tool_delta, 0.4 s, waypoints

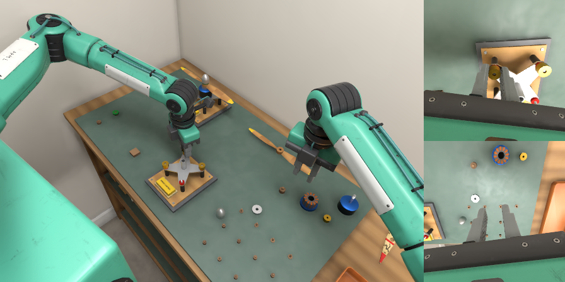R 223 553 401, 0 100 -1, 78 0 -63, 25. L -70 682 577, 0 100 0, 48 0 -88, 19. Base. Camera 769, 1 74 67, 100 -1 0

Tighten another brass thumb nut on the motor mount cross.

R500499500500500500500 L500500499500500547515 B500500500
